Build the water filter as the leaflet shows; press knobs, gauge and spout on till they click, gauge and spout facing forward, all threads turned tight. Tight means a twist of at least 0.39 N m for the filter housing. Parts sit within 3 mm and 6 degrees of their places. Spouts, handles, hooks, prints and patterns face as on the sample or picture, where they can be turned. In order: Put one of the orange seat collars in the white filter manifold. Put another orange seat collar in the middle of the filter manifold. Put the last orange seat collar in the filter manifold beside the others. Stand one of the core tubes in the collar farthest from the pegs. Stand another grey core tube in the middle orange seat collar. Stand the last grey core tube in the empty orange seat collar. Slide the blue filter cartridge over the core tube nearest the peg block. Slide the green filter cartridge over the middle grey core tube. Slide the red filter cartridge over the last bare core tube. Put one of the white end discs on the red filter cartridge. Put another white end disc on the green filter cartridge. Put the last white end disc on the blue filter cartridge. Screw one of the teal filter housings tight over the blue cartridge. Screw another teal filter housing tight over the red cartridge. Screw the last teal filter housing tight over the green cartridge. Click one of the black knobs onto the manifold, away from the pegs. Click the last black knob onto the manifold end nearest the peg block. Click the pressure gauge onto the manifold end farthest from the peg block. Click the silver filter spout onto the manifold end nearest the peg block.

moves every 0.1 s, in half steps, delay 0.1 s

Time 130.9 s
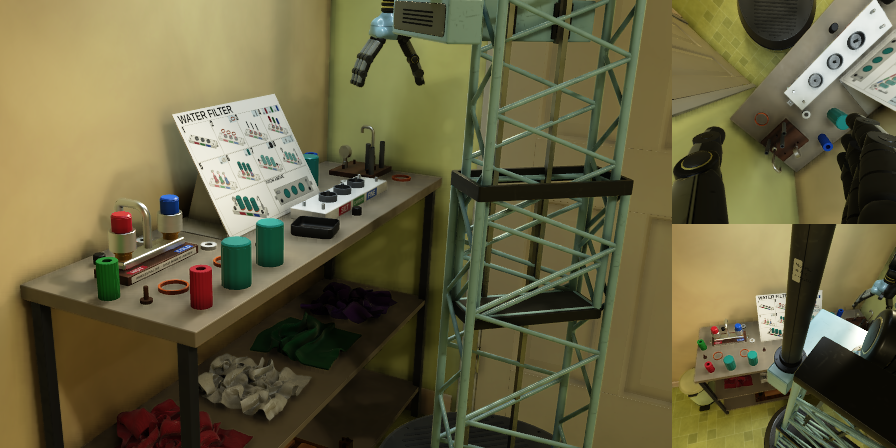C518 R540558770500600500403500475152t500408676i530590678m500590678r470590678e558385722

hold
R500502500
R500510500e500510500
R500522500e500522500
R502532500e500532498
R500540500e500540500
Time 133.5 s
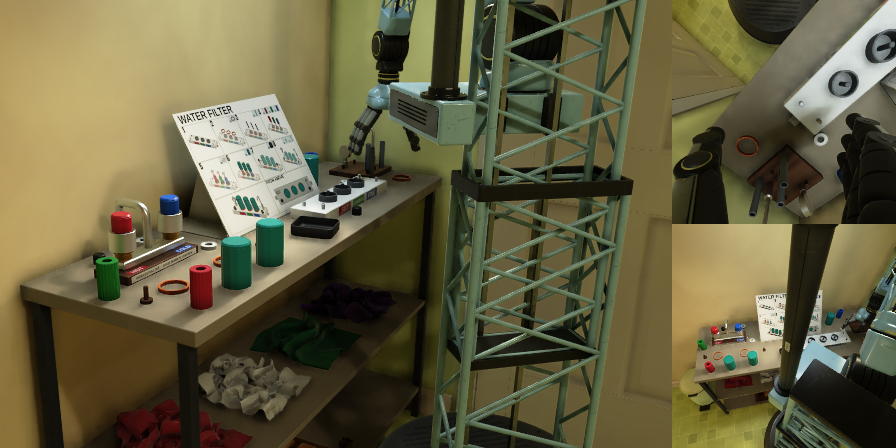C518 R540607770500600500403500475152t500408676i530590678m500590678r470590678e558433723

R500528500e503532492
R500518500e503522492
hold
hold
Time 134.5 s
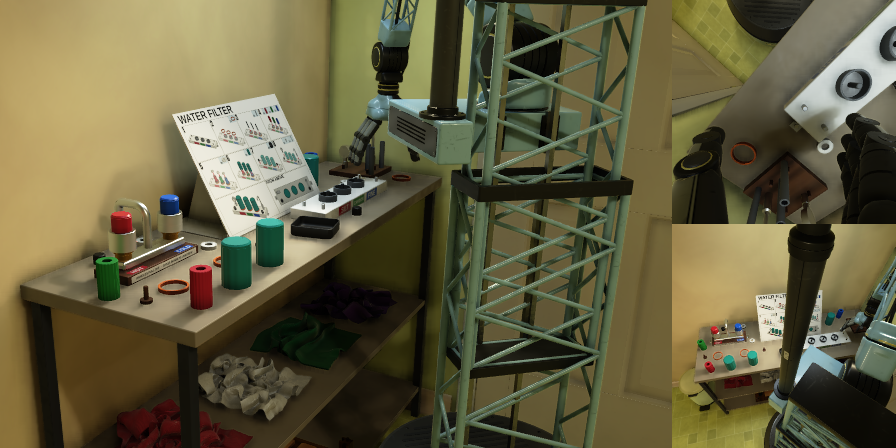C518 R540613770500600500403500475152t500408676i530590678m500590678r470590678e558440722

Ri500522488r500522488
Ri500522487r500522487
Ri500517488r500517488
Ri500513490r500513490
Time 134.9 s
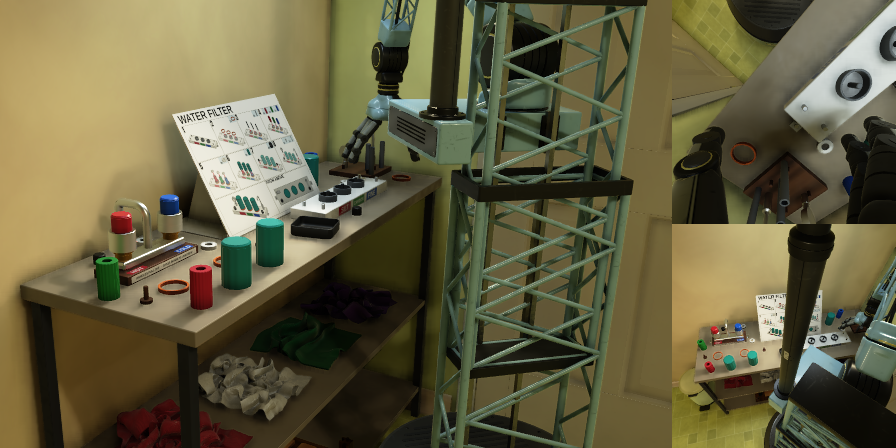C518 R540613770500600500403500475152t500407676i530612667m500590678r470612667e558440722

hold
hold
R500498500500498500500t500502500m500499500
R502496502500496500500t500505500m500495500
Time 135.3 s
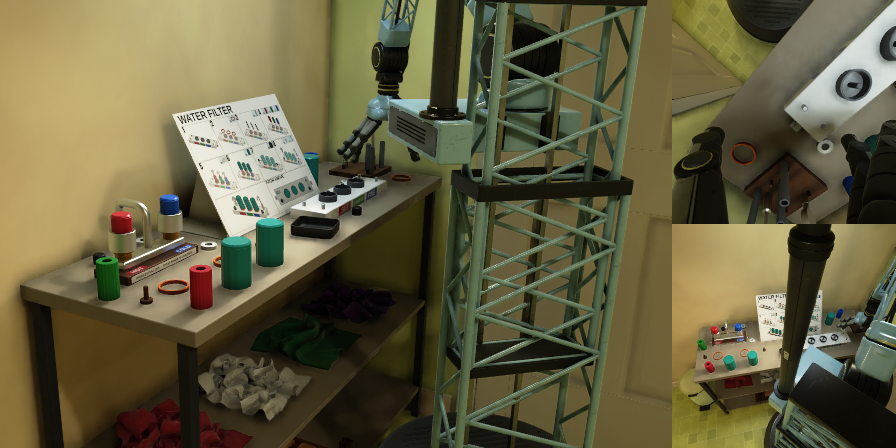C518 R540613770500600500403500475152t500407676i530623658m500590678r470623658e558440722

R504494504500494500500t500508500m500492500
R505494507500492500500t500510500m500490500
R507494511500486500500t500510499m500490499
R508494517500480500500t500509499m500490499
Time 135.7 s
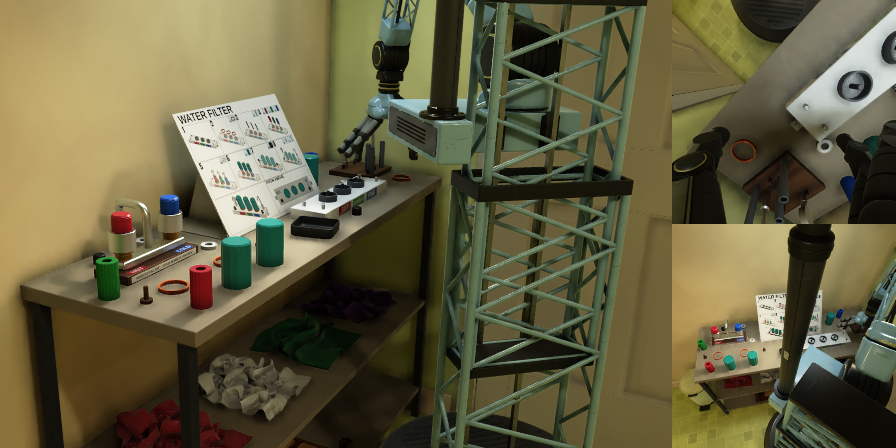C518 R541612771500600500404500471142t500416676i530624658m500581679r470624658e559439722

R515500530500468500500t500507500m500490500
R520506538500456500500t500506500m500490500
R525512543500444502500t500506500m500489500
R523516543498434502500t500507500m500489500
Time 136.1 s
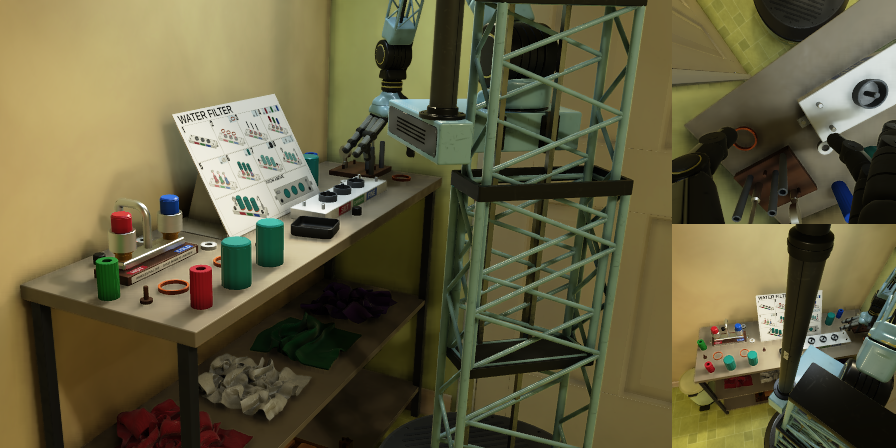C518 R544612776500600500414500449120t500425676i530624658m500569678r470624658e565441726

R523518543500432500500t500508500m500489500
R523522543500432500500t500508499m500489500
R522522541500432500500t500509500m500488500
R524524541500434502500t500509500m500488495e544532537
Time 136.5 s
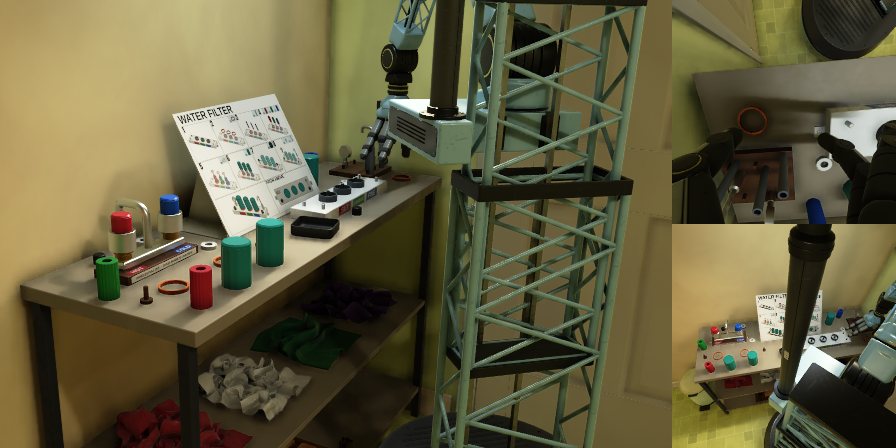C518 R548616785500600499449499414098t500433676i530624658m500555678r470624658e576446735

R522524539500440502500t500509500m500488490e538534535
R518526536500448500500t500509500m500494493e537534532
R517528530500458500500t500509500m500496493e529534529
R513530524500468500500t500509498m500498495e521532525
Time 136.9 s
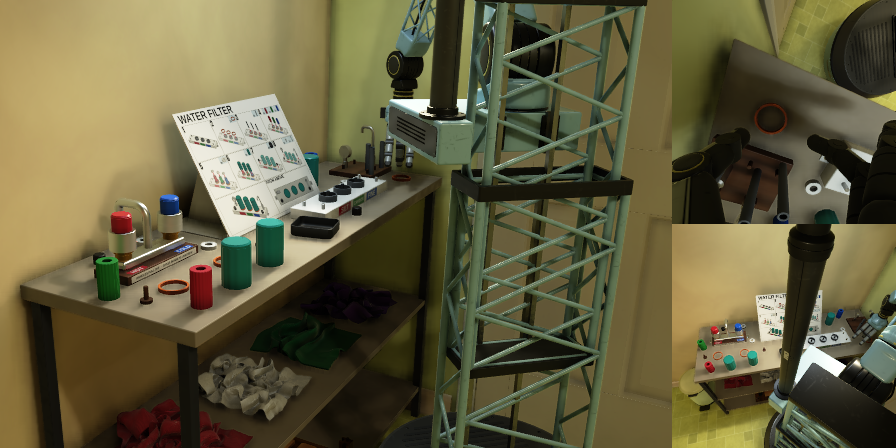C518 R553621794500600498492498400074t500443676i530624658m500540670r470624658e585454742

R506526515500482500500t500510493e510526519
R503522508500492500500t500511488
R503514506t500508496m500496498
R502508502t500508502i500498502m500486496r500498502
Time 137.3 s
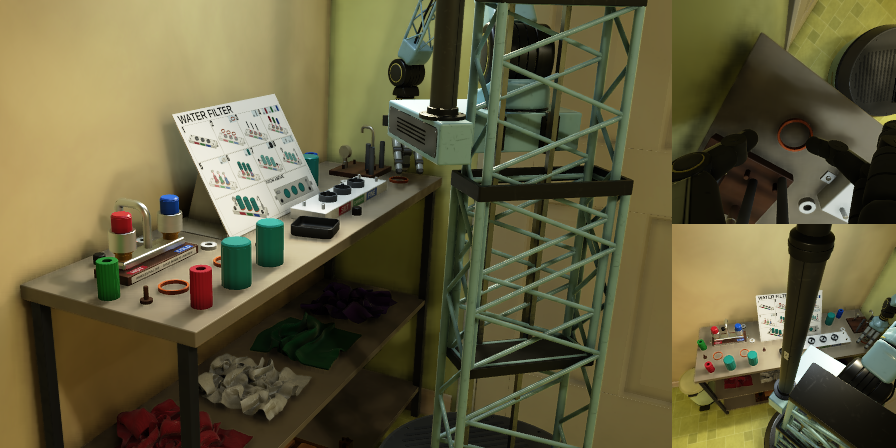C518 R555627797500600497509497400059t500455670i530624658m500538665r470624658e588459747

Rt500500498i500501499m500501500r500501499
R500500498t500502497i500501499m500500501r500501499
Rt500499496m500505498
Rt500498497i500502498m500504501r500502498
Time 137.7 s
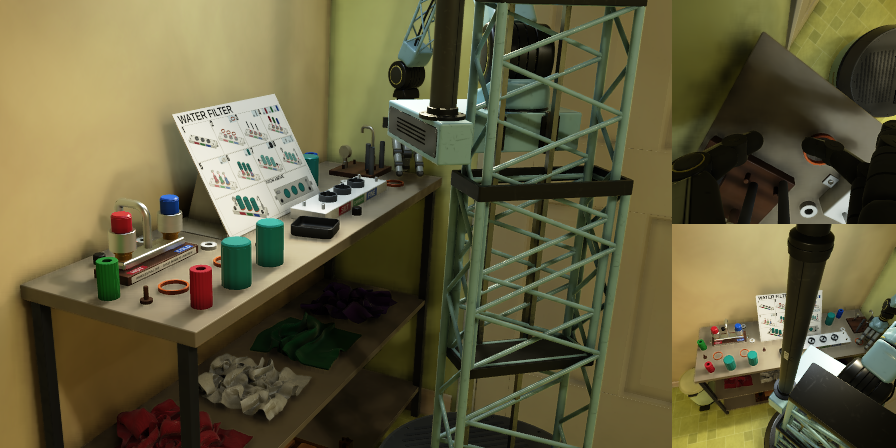C518 R555628798500600498509498400049t500461667i530623658m500534664r470623658e588460747

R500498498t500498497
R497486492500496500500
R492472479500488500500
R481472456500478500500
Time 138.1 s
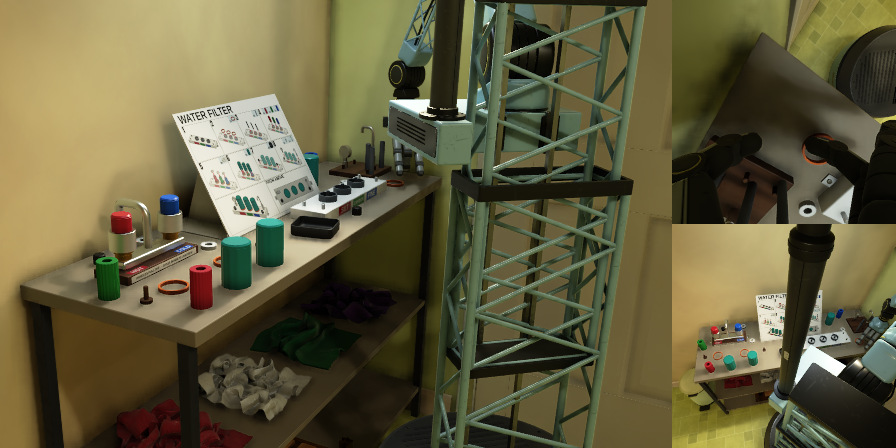C518 R555627797500600498510498400054t500460663i530623659m500537665r470623659e588459747

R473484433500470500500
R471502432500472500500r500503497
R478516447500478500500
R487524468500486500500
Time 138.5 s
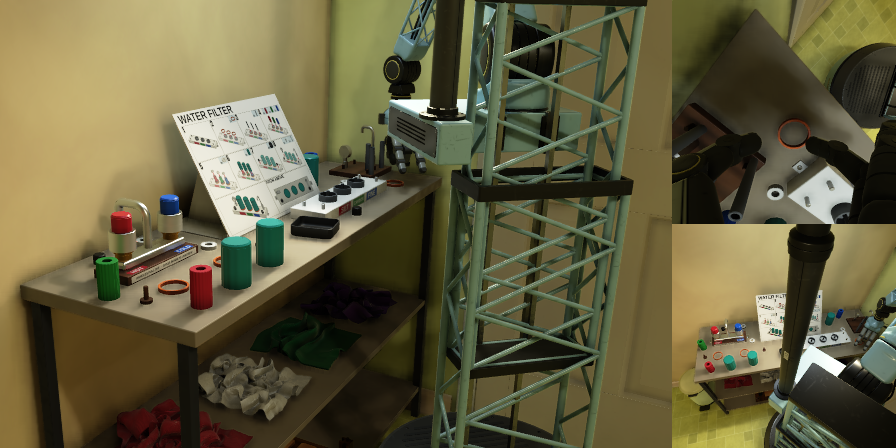C518 R550624785501600498528498404054t500460663i530623659m500538665r470623659e586453742

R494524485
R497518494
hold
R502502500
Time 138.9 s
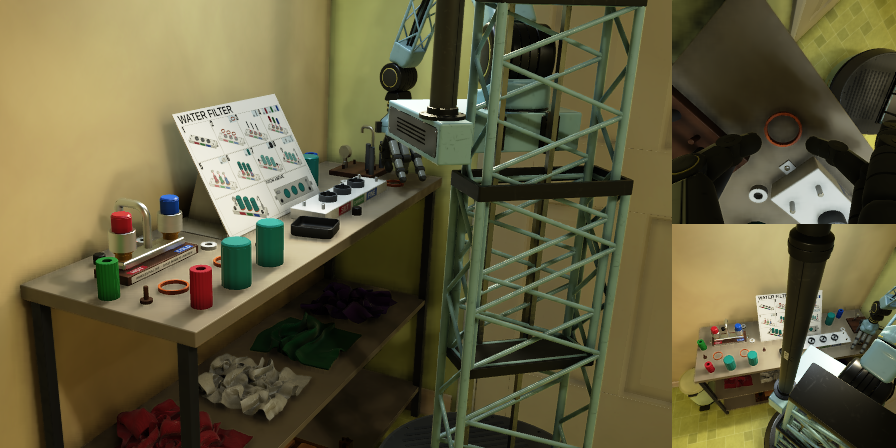C518 R548628781501600499534498406054t500460663i530623659m500538665r470622659e582455743

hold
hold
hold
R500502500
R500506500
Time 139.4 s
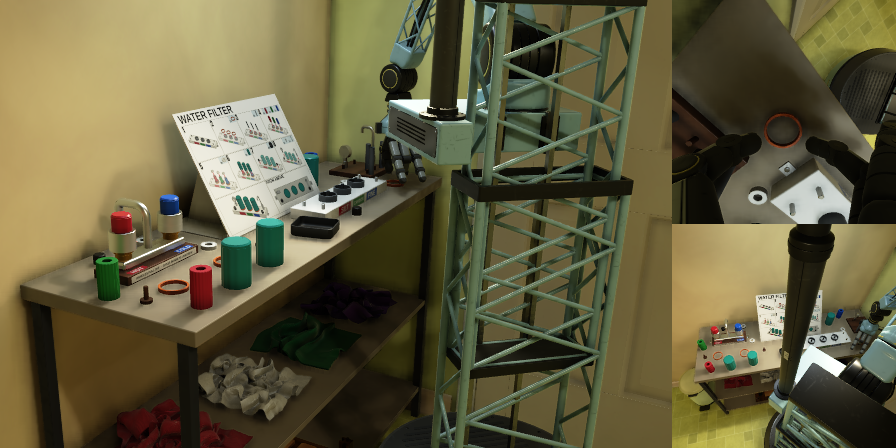C518 R548629781501600498534498406054t500460663i530623659m500538665r470622659e582455743

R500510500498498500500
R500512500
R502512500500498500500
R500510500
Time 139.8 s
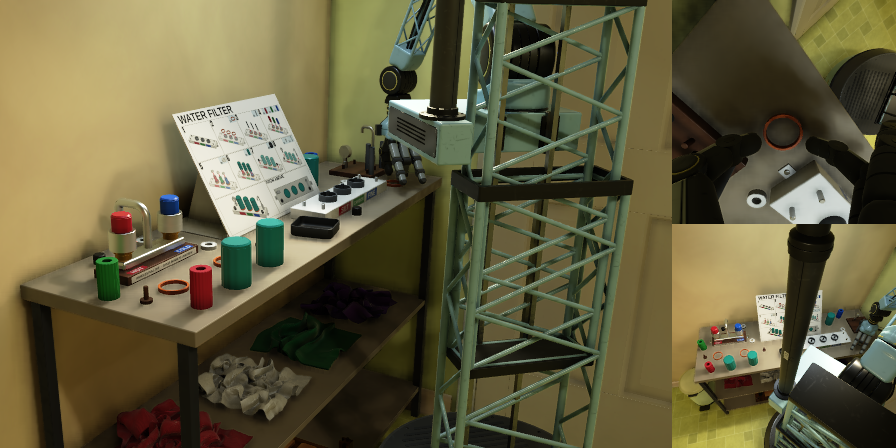C518 R548630781501600498535497406054t500460663i530623659m500538665r470622659e582457744

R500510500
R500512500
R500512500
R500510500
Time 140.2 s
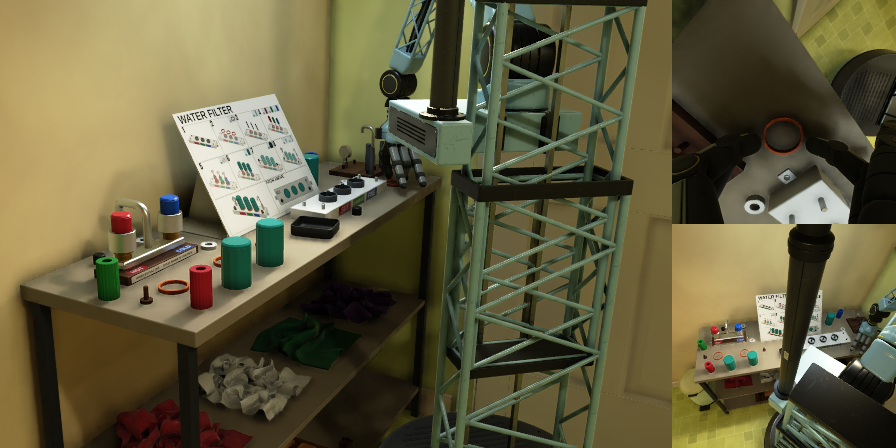C518 R548633781501600498535498406054t500460663i530623659m500538665r470622659e581459745

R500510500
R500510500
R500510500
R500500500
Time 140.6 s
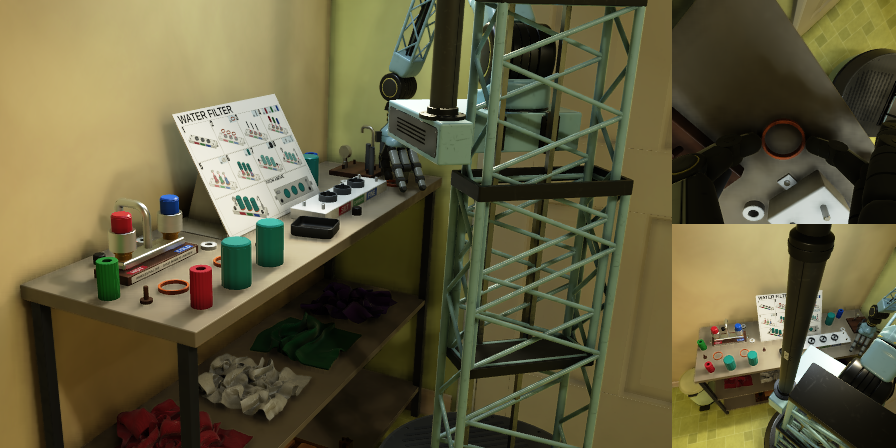C518 R548635781501600498535498406054t500460662i530623659m500538665r470622659e581460746

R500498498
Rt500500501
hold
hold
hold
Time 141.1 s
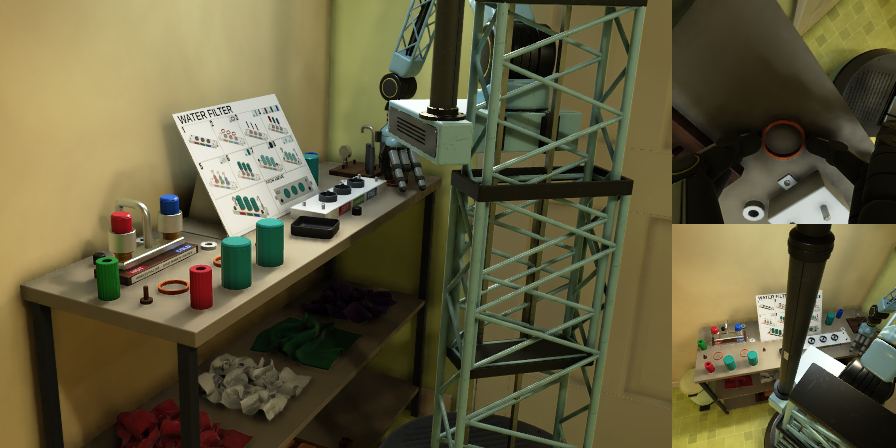C518 R548635781501600498535498406054t500460663i530623659m500538665r470622659e581460746

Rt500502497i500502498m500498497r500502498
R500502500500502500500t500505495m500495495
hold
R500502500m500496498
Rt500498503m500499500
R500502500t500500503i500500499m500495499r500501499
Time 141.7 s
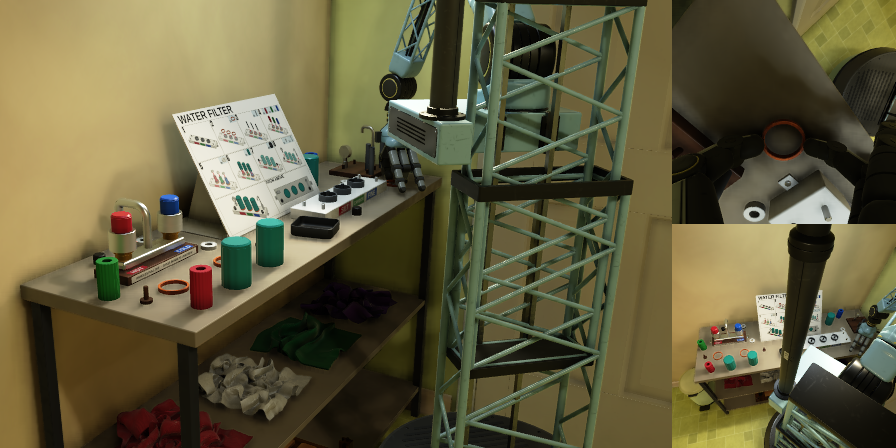C518 R548635781501600498534498406047t500464658i530622660m500534661r470621660e580460746

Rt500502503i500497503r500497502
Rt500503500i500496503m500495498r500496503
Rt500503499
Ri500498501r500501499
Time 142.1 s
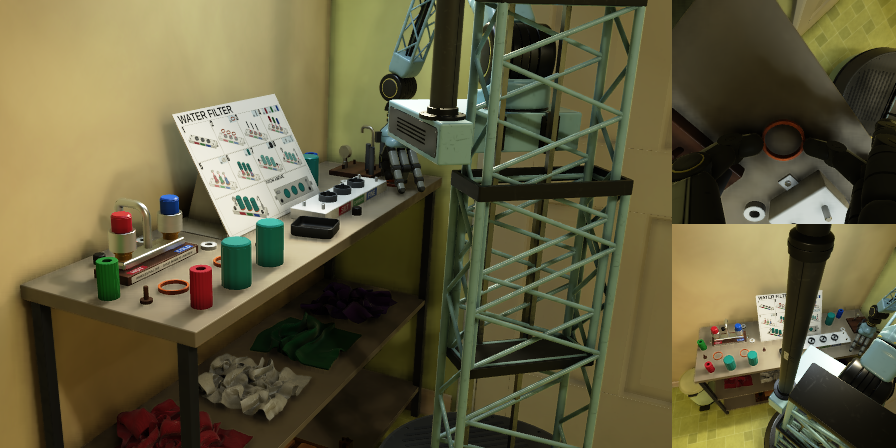C518 R548635781501600498534498406048t500463661i530618663m500534661r470615665e580460746

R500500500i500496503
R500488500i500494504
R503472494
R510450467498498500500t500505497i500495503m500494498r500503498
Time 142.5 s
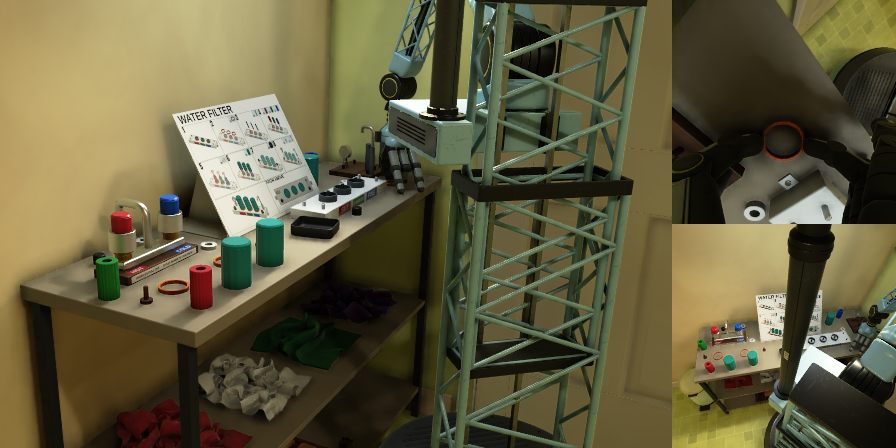C518 R548634781501600498534498406047t500463660i530613666m500533661r470612667e581460746

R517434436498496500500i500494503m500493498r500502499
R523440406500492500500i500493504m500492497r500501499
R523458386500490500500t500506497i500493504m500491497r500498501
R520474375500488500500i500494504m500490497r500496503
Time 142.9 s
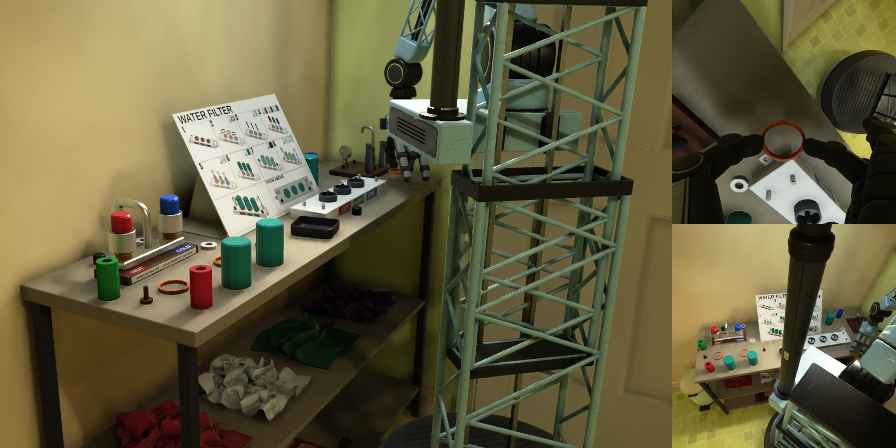C518 R551623769501600498537498407048t500463660i530606670m500534661r470613667e583447737

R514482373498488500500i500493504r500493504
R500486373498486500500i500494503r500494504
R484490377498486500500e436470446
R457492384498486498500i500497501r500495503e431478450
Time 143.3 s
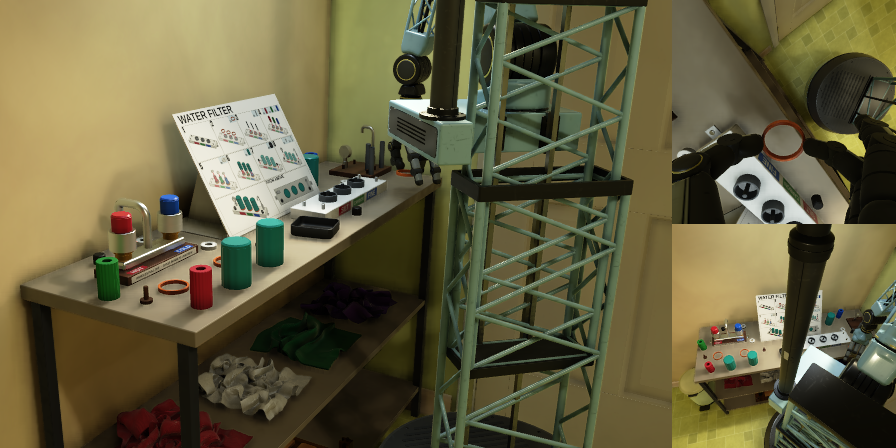C518 R554618745500600499544499410048t500463659i530599674m500534661r470607670e575436724

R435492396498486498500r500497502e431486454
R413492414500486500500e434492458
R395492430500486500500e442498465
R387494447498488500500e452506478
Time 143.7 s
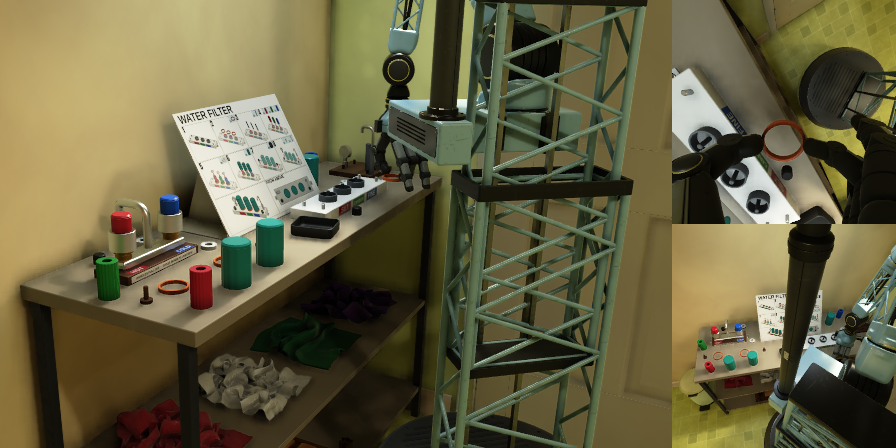C518 R540616720501600499555499416048t500463659i530595676m500534661r470603673e559432712

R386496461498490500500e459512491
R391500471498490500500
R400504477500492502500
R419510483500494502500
